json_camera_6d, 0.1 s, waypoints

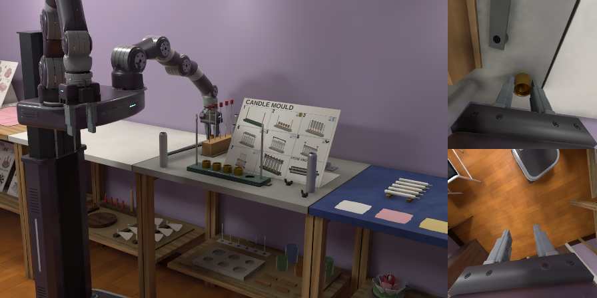R -376 -52 1448, -1 96 27, 76 -16 63, 47. L -53 -57 2582, 6 93 36, -82 -16 55, 34. Base. Camera 649, 1 -97 -26
{"right": {"position": [-0.376, -0.052, 1.448], "rotation": [-0.649, -0.211, 0.730, 0.760, -0.162, 0.629], "gripper": 0.047}, "left": {"position": [-0.053, -0.057, 2.582], "rotation": [-0.564, 0.330, -0.757, -0.823, -0.158, 0.545], "gripper": 0.034}, "base": [0.000, 0.000, 0.000]}

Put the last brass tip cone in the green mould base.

{"right": {"position": [-0.376, -0.052, 1.449], "rotation": [-0.651, -0.212, 0.729, 0.759, -0.166, 0.630], "gripper": 0.047}, "left": {"position": [-0.053, -0.066, 2.579], "rotation": [-0.572, 0.336, -0.748, -0.818, -0.163, 0.552], "gripper": 0.000}, "base": [0.000, 0.000, -0.001]}
